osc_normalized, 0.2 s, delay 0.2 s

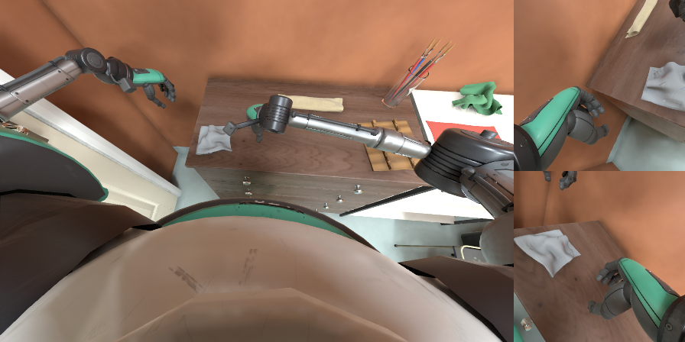R 405 66 239, 0 0 -100, 89 46 0, 43, tips 15 18 124, 21 76 125, 4 76 125, -13 77 121, -28 79 109. L 477 394 257, 0 0 -100, -87 49 0, 23, tips 15 -28 124, 21 -66 125, 4 -66 125, -13 -65 122, -28 -68 109. Base. Head 9 66. Camera 72 9 720, 38 6 -92, 15 -99 0

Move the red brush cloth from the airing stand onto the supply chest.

[-0.002, -0.007, 0.001, 0.000, 0.000, 0.000, 0.10, 0.000, 0.000, 0.000, 0.000, 0.000, 0.000, 0.000, 0.000, 0.000, 0.000, 0.000, 0.000, 0.000, 0.000, 0.000, 0.000, 0.000, 0.000, 0.000, 0.000, 0.000, 0.52, 0.000, 0.000, 0.000, 0.000, 0.000, 0.000, 0.000, 0.000, 0.000, 0.000, 0.000, 0.000, 0.000, 0.000, 0.000, 0.000, 0.000, 0.000, 0.000, 0.000]
